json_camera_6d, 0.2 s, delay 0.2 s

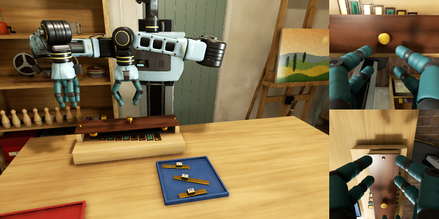R -324 -29 685, -1 92 40, -18 -40 90, 33, tips 19 -25 131, 19 24 131, -19 24 131, -19 -24 131. L -136 -34 742, -1 91 40, -98 6 -17, 33, tips 19 25 131, 19 -25 131, -19 -25 131, -19 24 131. Base. Camera 442, 1 -92 -40
{"right": {"position": [-0.324, -0.029, 0.685], "rotation": [-0.983, 0.065, -0.172, -0.184, -0.397, 0.899], "gripper": 0.033, "thumb": [0.019, -0.025, 0.131], "index": [0.019, 0.024, 0.131], "middle": [-0.019, 0.024, 0.131], "ring": [-0.019, -0.024, 0.131]}, "left": {"position": [-0.136, -0.034, 0.742], "rotation": [0.185, 0.400, -0.898, -0.983, 0.064, -0.174], "gripper": 0.033, "thumb": [0.019, 0.025, 0.131], "index": [0.019, -0.025, 0.131], "middle": [-0.019, -0.025, 0.131], "ring": [-0.019, 0.024, 0.131]}, "base": [0.000, 0.000, 0.000]}

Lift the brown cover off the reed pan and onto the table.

{"right": {"position": [-0.323, -0.029, 0.684], "rotation": [-0.983, 0.066, -0.173, -0.185, -0.395, 0.900], "gripper": 0.033, "thumb": [0.019, -0.024, 0.131], "index": [0.019, 0.024, 0.131], "middle": [-0.019, 0.024, 0.131], "ring": [-0.019, -0.024, 0.131]}, "left": {"position": [-0.135, -0.031, 0.743], "rotation": [0.186, 0.399, -0.898, -0.982, 0.064, -0.175], "gripper": 0.033, "thumb": [0.019, 0.024, 0.131], "index": [0.019, -0.024, 0.131], "middle": [-0.019, -0.024, 0.131], "ring": [-0.019, 0.024, 0.131]}, "base": [0.000, 0.000, 0.000]}
